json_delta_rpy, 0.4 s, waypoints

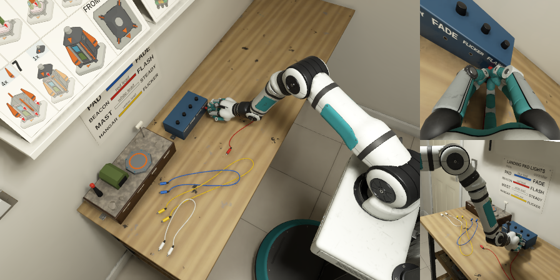R 766 -244 52, 87 1 -48, -14 -95 -28, 5, tips 0 -10 145, 9 -3 145, 5 8 144, -6 12 146, -12 -6 146. Base. Camera 265 502 1190, 31 -44 -84, -85 -52 -4

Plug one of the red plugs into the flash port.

{"arm": {"position": {"x": 10.5, "y": 0.6, "z": 3.1}, "rotation": {"roll": -0.1, "pitch": -0.8, "yaw": 0.1}, "grip": 0.00, "thumb": {"thumb_x": 0.0, "thumb_y": 5.8, "thumb_z": -3.4}, "index": {"index_x": -8.0, "index_y": 2.6, "index_z": -5.1}, "middle": {"middle_x": -4.7, "middle_y": -6.9, "middle_z": -5.1}, "ring": {"ring_x": 5.7, "ring_y": -11.6, "ring_z": -6.7}, "little": {"little_x": 11.5, "little_y": 6.2, "little_z": -6.7}}, "base": {"forward": 0.2, "left": 0.0, "turn_left": 0.0}}
